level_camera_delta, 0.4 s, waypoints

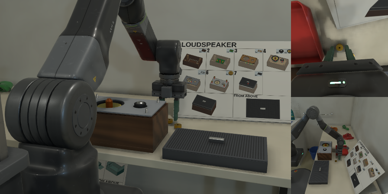R 77 355 1062, 0 100 0, 94 0 -33, 35. Base. Camera 381, 0 26 97, 100 1 0

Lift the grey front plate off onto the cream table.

R458430485500500500519 B500500500
